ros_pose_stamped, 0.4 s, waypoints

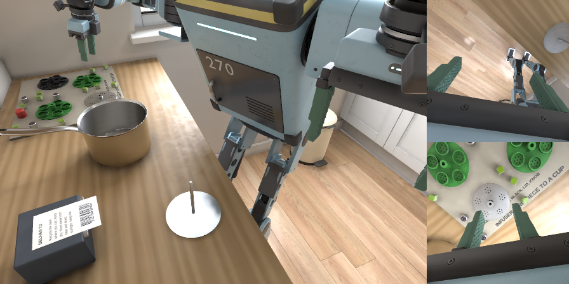R 257 -510 168, 9 -16 -98, -81 -58 2, 46. L 343 369 303, 0 0 -100, 0 -100 0, 110. Base. Camera 626 392 506, -57 -52 -64, -67 74 -1
right_pose: {position: {x: 0.2573, y: -0.5096, z: 0.1679}, orientation: {x: 0.885, y: -0.456, z: 0.078, w: 0.050}}
right_gripper: {position: 0.0455}
left_pose: {position: {x: 0.3429, y: 0.3686, z: 0.3033}, orientation: {x: 1.000, y: 0.001, z: 0.001, w: 0.001}}
left_gripper: {position: 0.1100}
base: {forward: 0.0000, left: 0.0000, turn_left: 0.000}

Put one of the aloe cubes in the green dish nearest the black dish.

right_pose: {position: {x: 0.1883, y: -0.5329, z: 0.0642}, orientation: {x: 0.904, y: -0.428, z: -0.002, w: 0.004}}
right_gripper: {position: 0.0343}
left_pose: {position: {x: 0.3429, y: 0.3686, z: 0.3029}, orientation: {x: 1.000, y: 0.001, z: 0.001, w: 0.000}}
base: {forward: -0.0001, left: 0.0001, turn_left: 0.000}
